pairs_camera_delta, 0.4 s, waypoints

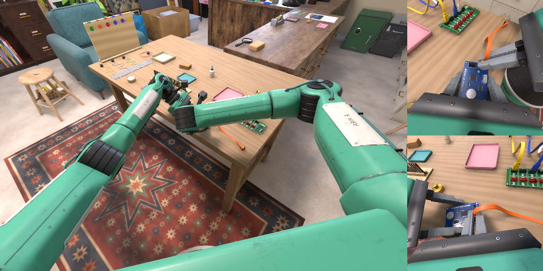R -4 -65 736, 24 -6 97, 94 26 -22, 5. L -36 -74 766, 69 63 36, -33 72 -61, 59. Camera 542, 0 -66 -75

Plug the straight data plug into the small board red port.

R: position x=+0 y=-1 z=+2 rotation rx=-0.7 ry=+0.0 rz=-0.1 grip=-5 | L: position x=+0 y=-1 z=+2 rotation rx=-0.1 ry=+0.0 rz=+0.0 grip=-10
